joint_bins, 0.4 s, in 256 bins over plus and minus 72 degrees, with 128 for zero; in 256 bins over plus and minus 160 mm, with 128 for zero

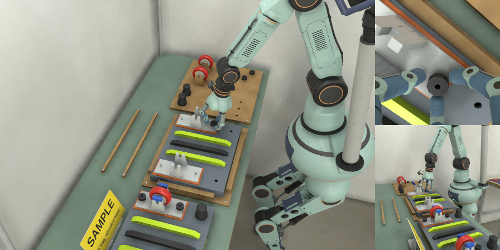R joints -4 9 133 -9 21 -163, 351 17 55, 14 -3 -99, -99 8 -14, 32, tips 0 -24 147, 21 12 146, -21 12 147. Torso joints 234. Base. Camera 384 1141 1074, 5 -73 -68, -100 -7 1

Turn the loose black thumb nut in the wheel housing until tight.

128 128 128 128 128 126 45 128 133 128 126 126 128 132 126 128 128 128 128 128
